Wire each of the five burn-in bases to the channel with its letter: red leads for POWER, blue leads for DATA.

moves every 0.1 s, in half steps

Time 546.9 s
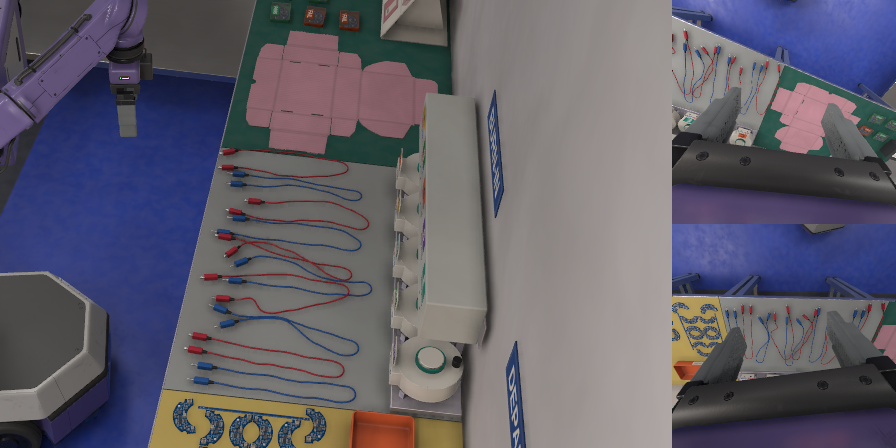C544 R432775591500600500486500599094e376761544 L445751694500600500486500599094e377739719

hold
R500494500 L500494500e500494500
R500482500e500482500 L500482500e500482500
R500464500e500464500 L500464500e500464500
R498446501e499448502 L500446500e503454497
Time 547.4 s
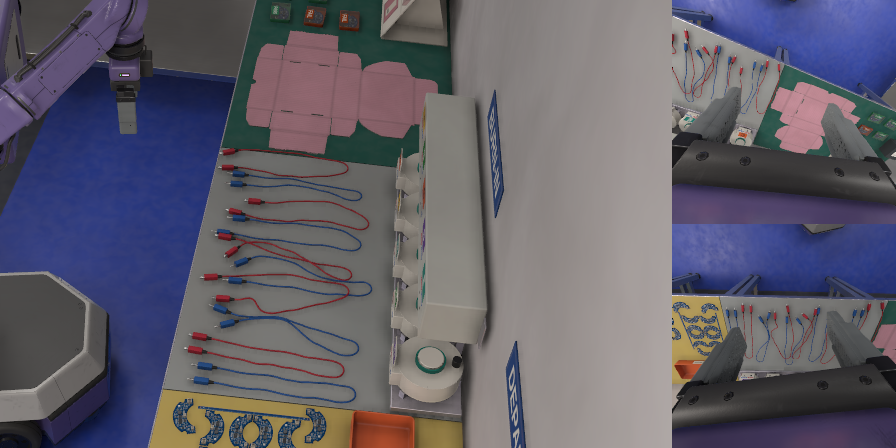C544 R432772591500600500486500599094e376759544 L445749694500600500486500599094e377736719

R498434501e497436505 L498432501e510452491
R498436501e497438505 L498434501e508452491
R500440500e499442502 L500440500e506452492
R500446500e500446500 L502446499e501448498
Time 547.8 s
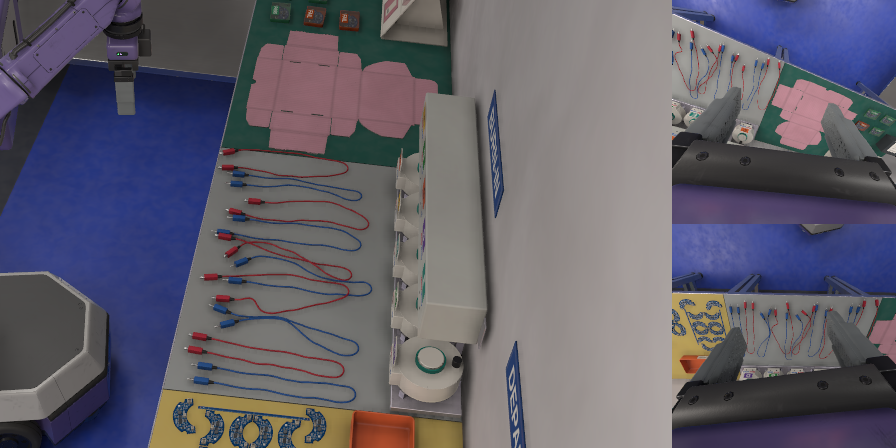C544 R431762591500600500486500599094e375748545 L445738694500600500486500599094e378728718

R500452500e501450498 L502452499e497442505
R500464500e505462494 L500464500e491442511
hold
hold
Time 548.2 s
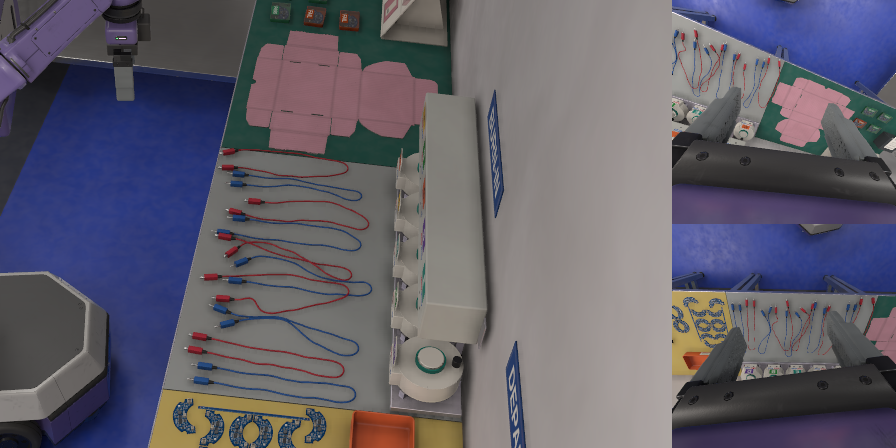C544 R431755591500600500486500599094e376741544 L445731694500600500486500599094e377719719

hold
hold
hold
hold
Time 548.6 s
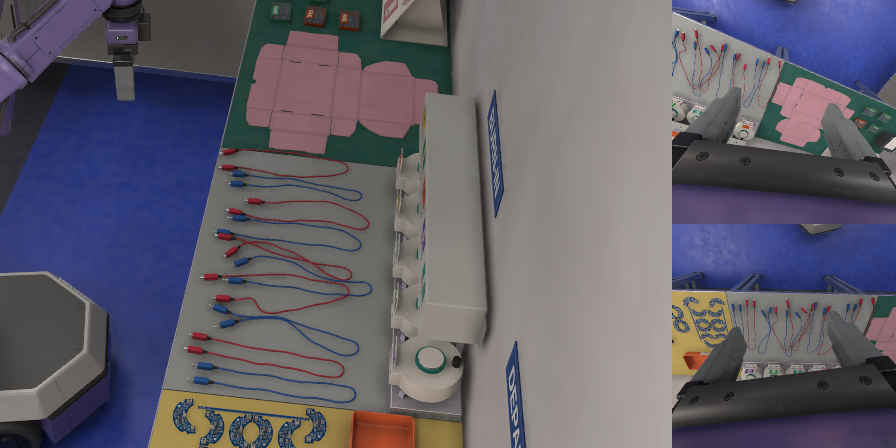C544 R432755591500600500486500599094e376742544 L445731694500600500486500599094e377719719

B500500499
B500500494
B500500485
R500500500 L500500500 B500500474
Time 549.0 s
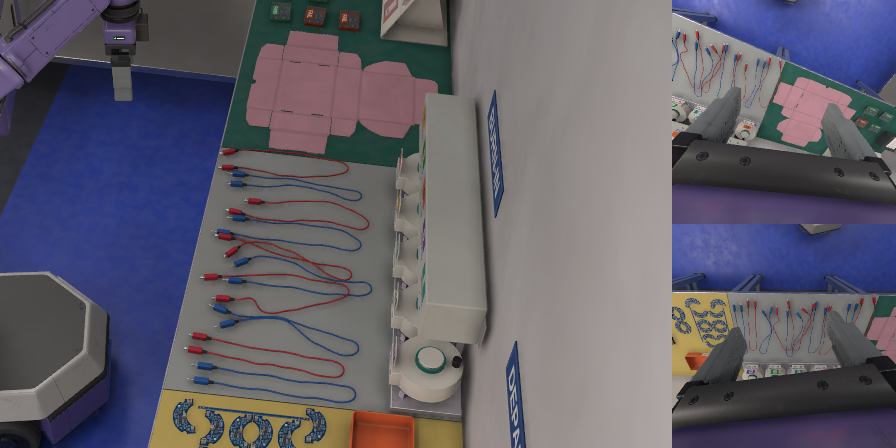C544 R430755590500600500488500599094e374741543 L446731693500600500488500599094e378719719

B500500464
R497500497 L499500496 B500500455
R497500497 B500500447
B500500440
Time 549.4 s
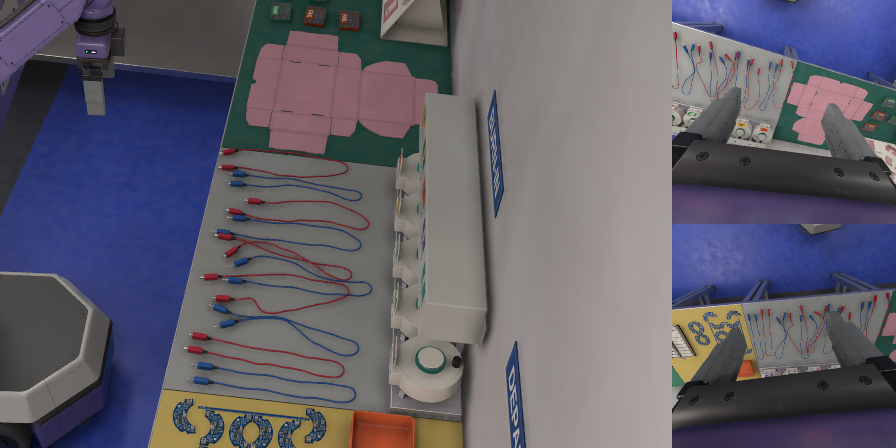C544 R421755578500600500499500600094e359742539 L449732678500600500500500600094e384719712

L499498498 B500500433
B500500427
R498500499 B500500422
B500500418
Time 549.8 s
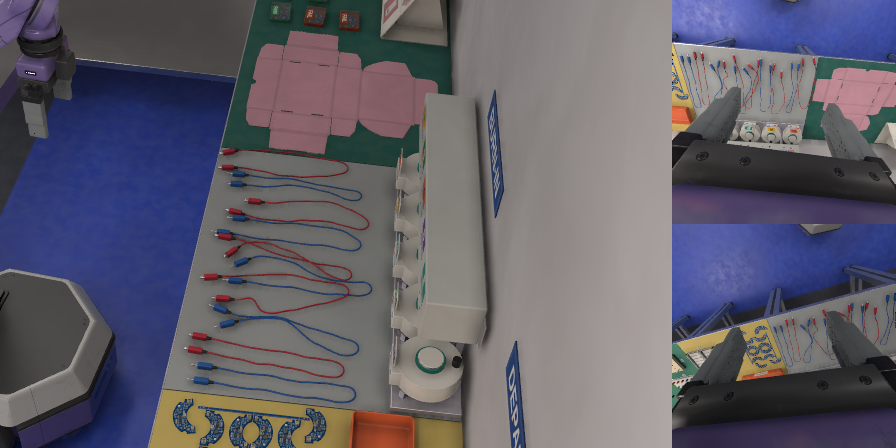C544 R403755561500600500519500598094e334742535 L450731653500600500519500598094e393719699

L498500499 B500500415
B500500412
R498498501 B500500411
B500500411
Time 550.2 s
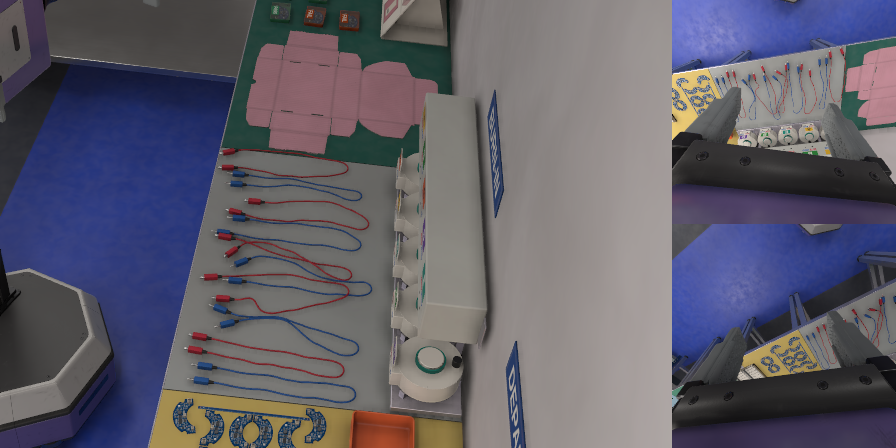C544 R376755545500600500542500591094e303742537 L444732624500600500543500590094e401719682

B500500413
B500500415
B500500418
B500500422
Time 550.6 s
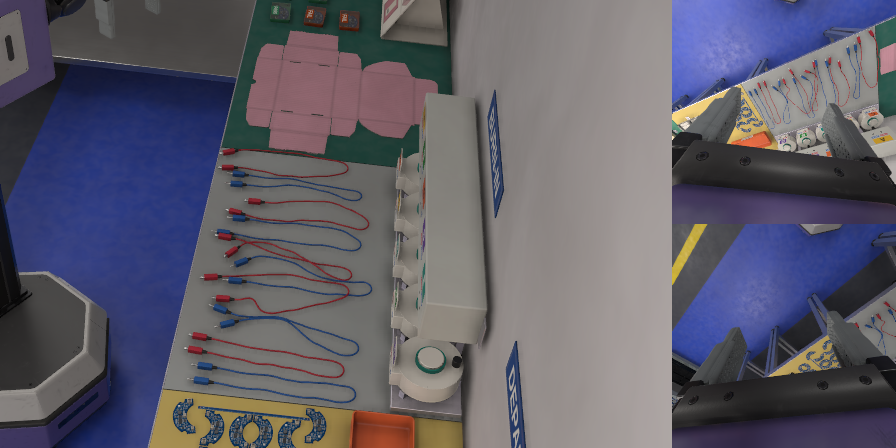C544 R347755537500600500563500578094e274742546 L432732597500600500563500578094e404719664

B500500428
B500500434
R502500501 B500500441
B500500449
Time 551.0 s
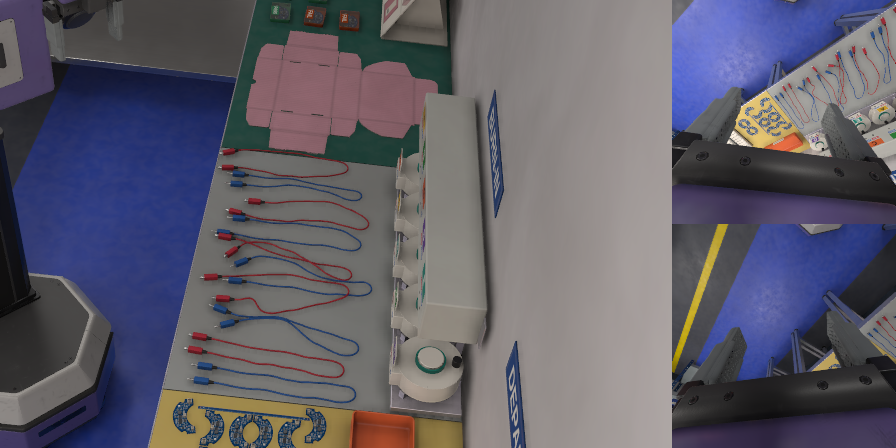C544 R323755536500600500576500565094e254742558 L417731579500600500577500564094e403719650

L502500501 B500500458
B500500467
R504498501 L505500503 B500500475
B500500485
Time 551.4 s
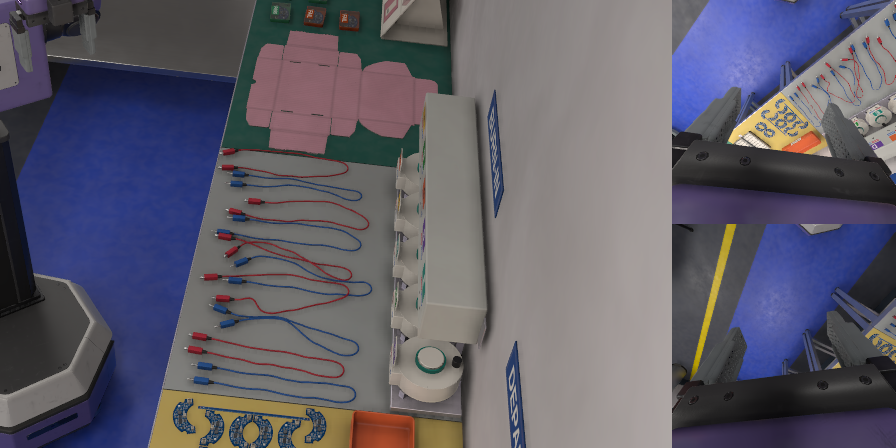C544 R310755537500600500582500557094e244742566 L409732570500600500583500556094e401719642

B501500495
R504500501 B505500506
L502500501 B511500518
B519500530
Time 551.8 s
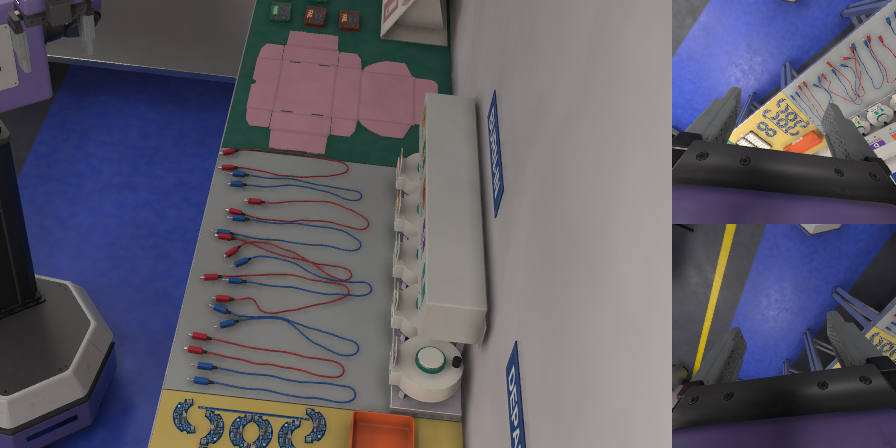C544 R312755536501600500582500557094e246741564 L410731570500600500582500557094e403719641

L510502497 B526501540
B533501550
B539502559
R506500500 B545503566
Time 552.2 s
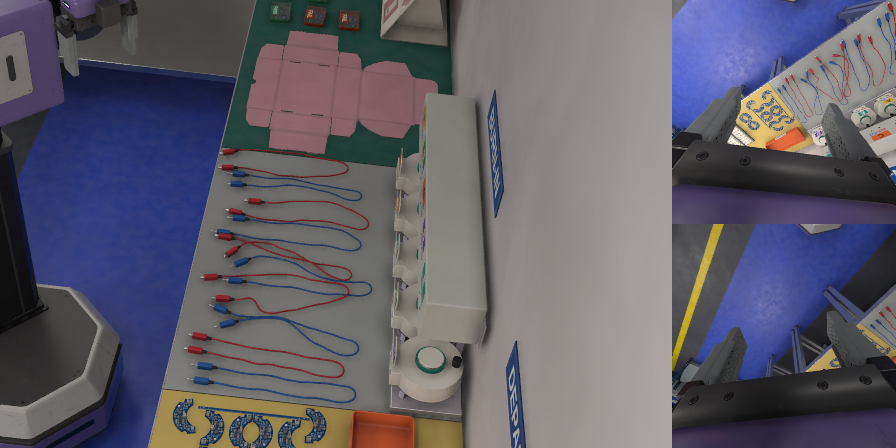C544 R337755524500600500574500567094e267741544 L429731571500600500574500567094e412719642

B549503574
R506500500 L505502503 B552504578
R506500500 B555504582
B557505585
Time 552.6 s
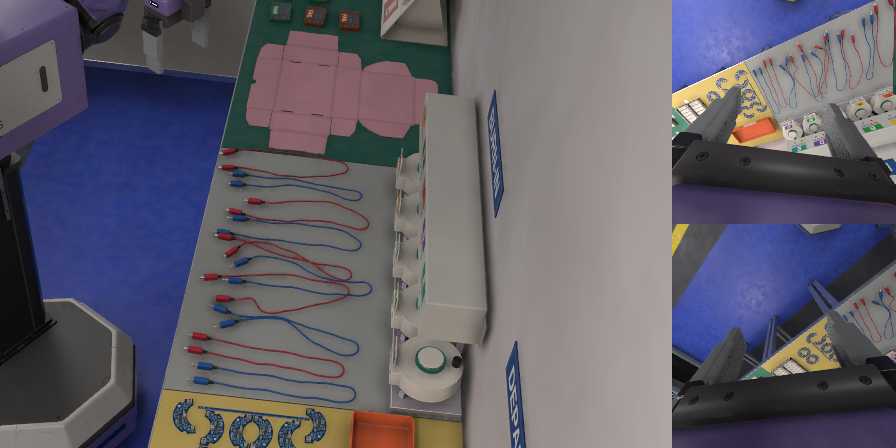C544 R380755514500600500558500582094e307741518 L460731580500600500558500582094e428718645

B558505585
B558505585
B556504581
B554504579
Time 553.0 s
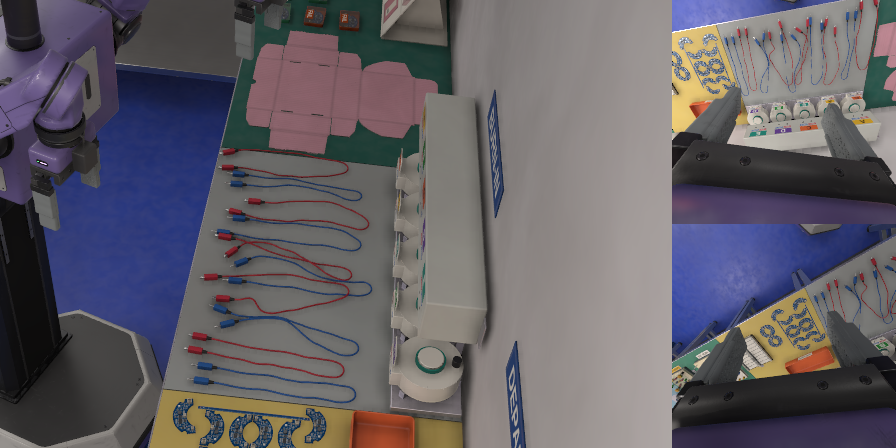C544 R423755512500600500539500592094e357741499 L488732594500600500539500592094e444718652

B550504575
B546504569
B541503560
B535502550
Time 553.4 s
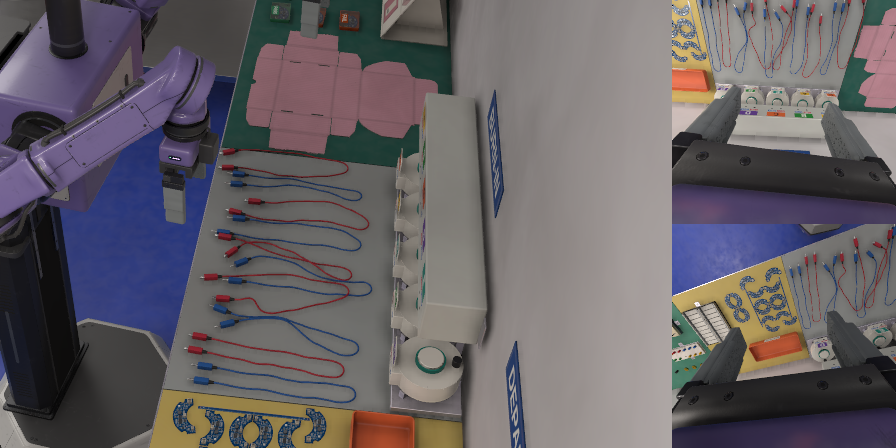C544 R469755521500600500517500599094e401741494 L513732615500600500517500598094e455718661

R494498500 L496498499 B529502540
B522501532
L493496496 B515501521
R493498498 B507501510
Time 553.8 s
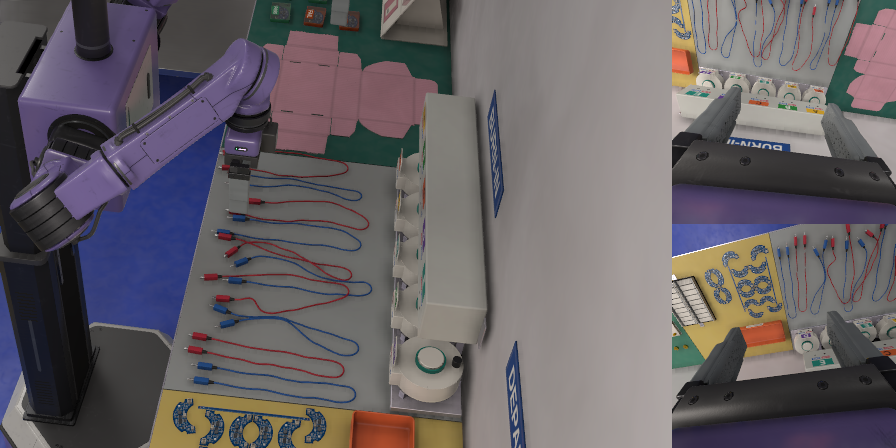C544 R488755528500600500508500600094e422741494 L523732626500600500508500600094e461719665

hold
hold
hold
L500500500
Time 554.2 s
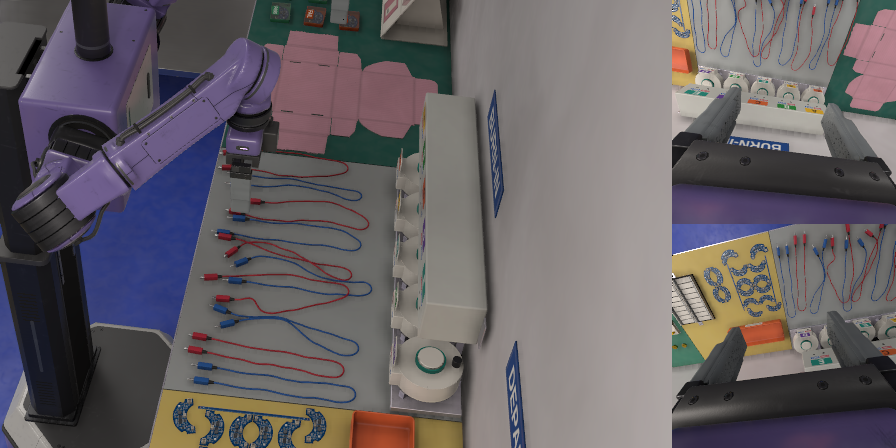C544 R487755528500600500507500600094e423741494 L522731626500600500508500600094e461719665

hold
hold
hold
hold
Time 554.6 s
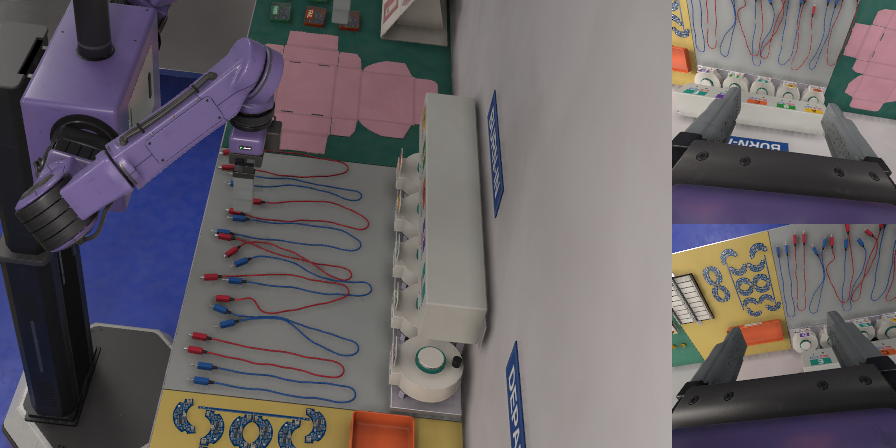C544 R488755528500600500507500600094e423741494 L523732626500600500507500600094e461719665

R499504502 L497502503 B500500500
R504512507 L497510511500502500500
R513532517500496500500 L497530530499506498500
R523556529500494500500 L492554548499512498500
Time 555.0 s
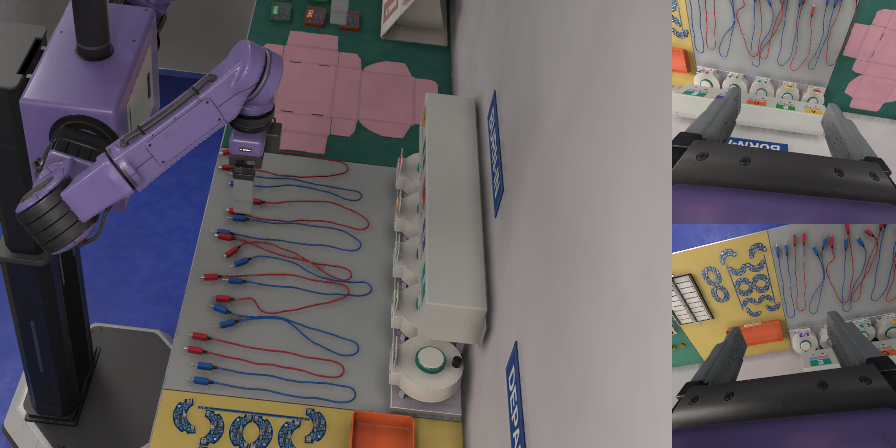C544 R488757529500600500507500600094e424742494 L522733627500600500508500600094e460717668

R535586546500490500500 L484580574499518496500
R542608558500490500496 L479600592498522494496e449478636
R549624567500488500500 L479612604498524494500e466502658
R552632568500488500480 L478620609498526494481e492538678
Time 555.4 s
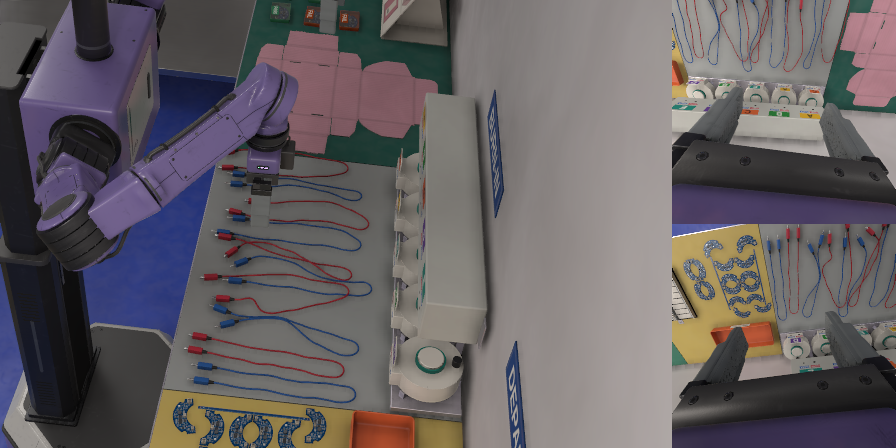C544 R495773537500600500501500600090e432749492 L519748641503600499519500598090e451713689

R554634569500486500500 L478622609498526494500e511570683
R554636569501486498470 L478622609498526494473e510592674
R554636569501486498500e570536517 L476622609498524494500e496600654
R552636570501486498479e571538523 L476620609498524494484e487610638
